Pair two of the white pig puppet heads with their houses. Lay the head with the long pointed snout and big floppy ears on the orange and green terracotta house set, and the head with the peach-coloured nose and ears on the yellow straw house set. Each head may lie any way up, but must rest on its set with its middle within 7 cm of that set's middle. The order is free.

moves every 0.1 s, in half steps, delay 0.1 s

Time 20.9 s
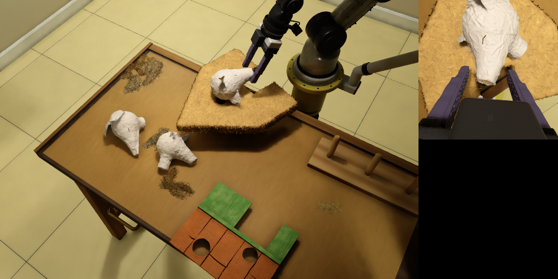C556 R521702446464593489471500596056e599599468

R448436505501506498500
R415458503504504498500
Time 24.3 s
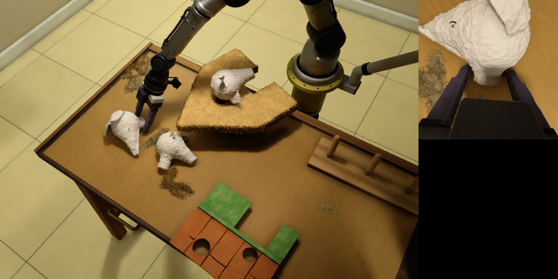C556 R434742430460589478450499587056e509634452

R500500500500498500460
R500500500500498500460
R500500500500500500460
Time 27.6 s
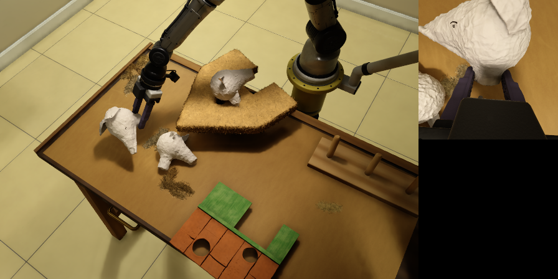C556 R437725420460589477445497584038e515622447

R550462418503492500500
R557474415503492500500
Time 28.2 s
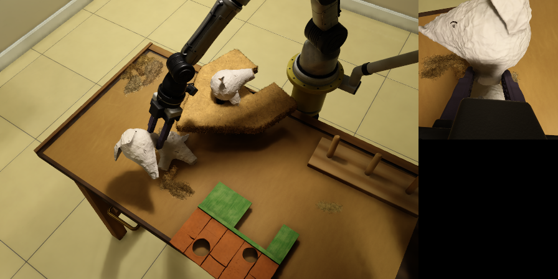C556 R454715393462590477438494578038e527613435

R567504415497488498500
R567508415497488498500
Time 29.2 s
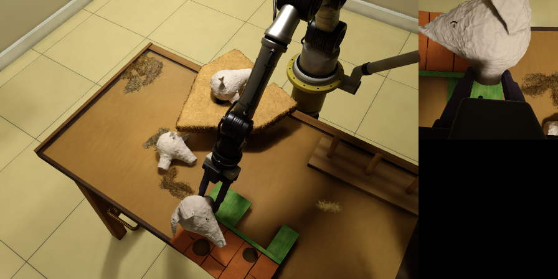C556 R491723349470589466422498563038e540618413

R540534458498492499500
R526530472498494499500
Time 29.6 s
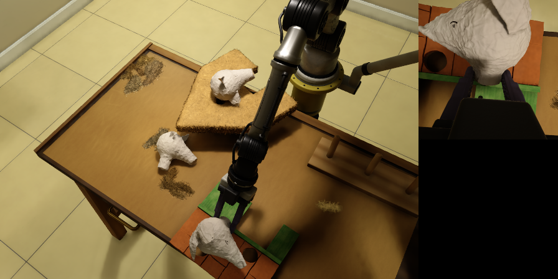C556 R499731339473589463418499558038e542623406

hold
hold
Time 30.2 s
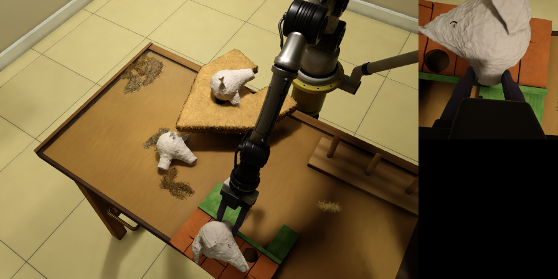C556 R500733338473589463418499557038e543625405

R500510500
R500510500
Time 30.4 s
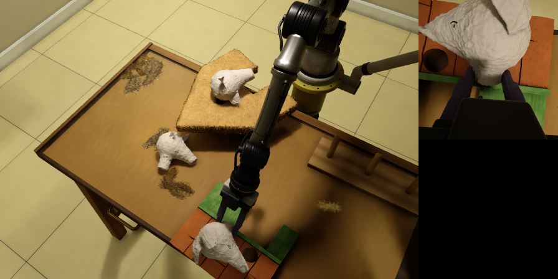C556 R500734338473589463418499557038e542626405

R500512500
R500510500
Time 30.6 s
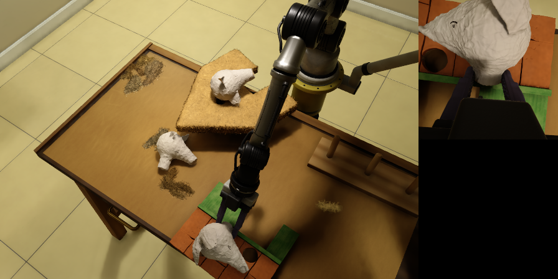C556 R500735338473589463418499557038e542626404

R500500500500500500500
hold
hold
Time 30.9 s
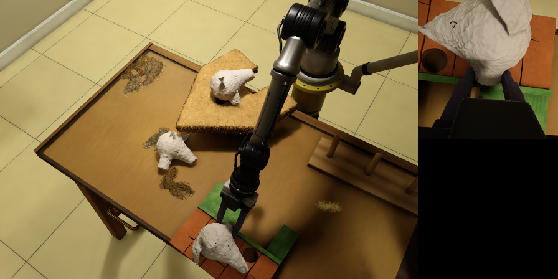C556 R500735338473589463418499557038e542627404

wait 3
R499500502500500500515
hold
hold
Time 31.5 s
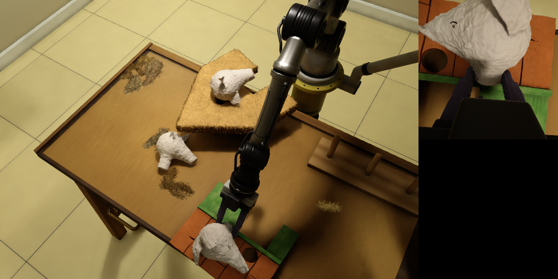C556 R500735338473589463418499557042e542626404

hold
hold
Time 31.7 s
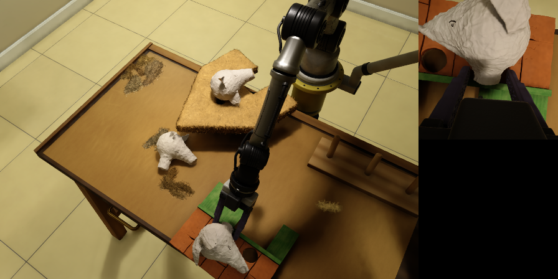C556 R500735338473589463418499557053e542626405

hold
R505488506
R509472512
R514450518
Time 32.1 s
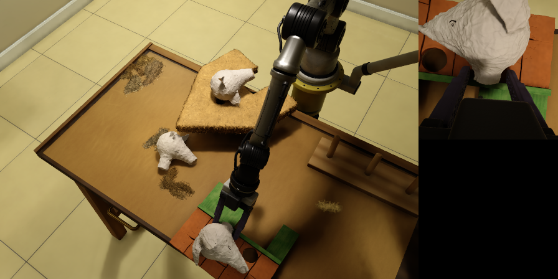C556 R500735339473589463418499557053e542626405

R519432525
R521420526
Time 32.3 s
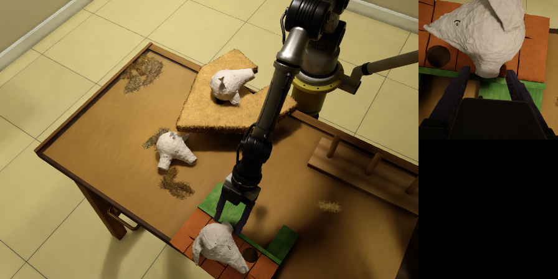C556 R502730340473589463418499557053e544622408

R521420526
R516430522
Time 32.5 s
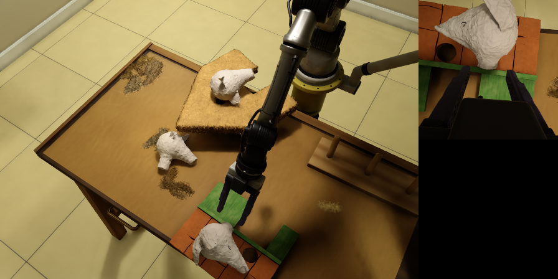C556 R504721343473588462418499557053e547615413

R512442517
R509458512
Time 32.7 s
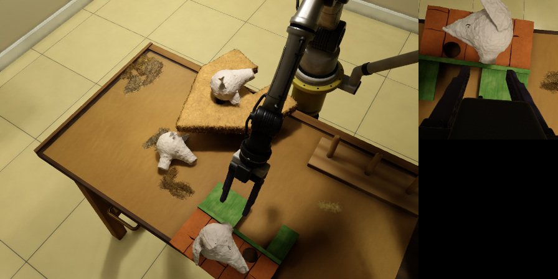C556 R506713346473588462418499557053e550610418

R507472508
R503488502
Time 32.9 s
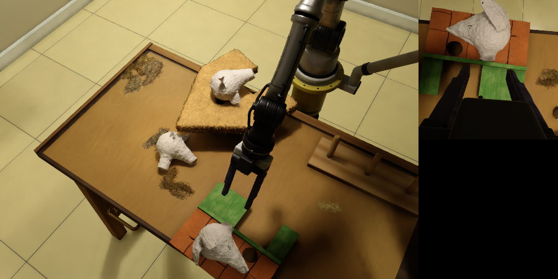C556 R507707348473589462418499557053e553607422

R500496500
R500500500
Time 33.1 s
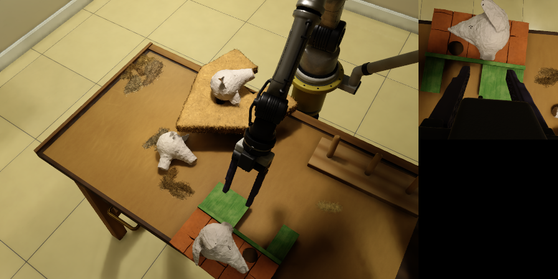C556 R507706348473589463418499557053e553606422

hold
hold
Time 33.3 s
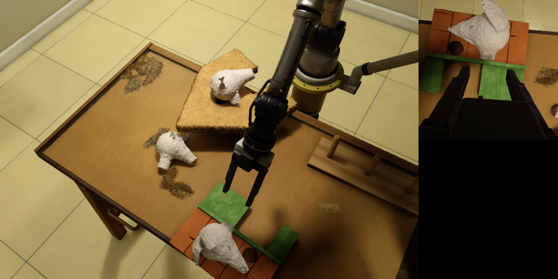C556 R507706348473589463418499557053e553606422

hold
hold
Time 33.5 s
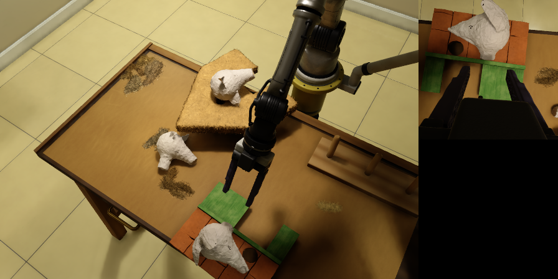C556 R507706348473589463418499557053e553606422

hold
hold
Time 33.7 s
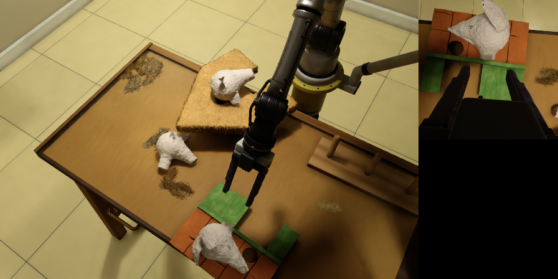C556 R507706348473589463418499557053e553606422

hold
hold
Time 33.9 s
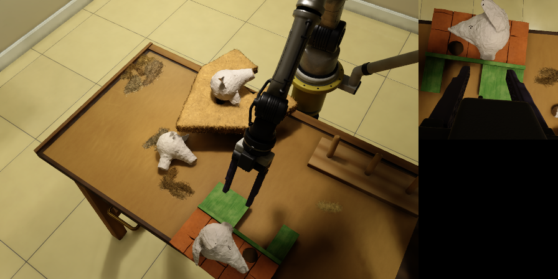C556 R507706348473589463418499557053e553606422

done
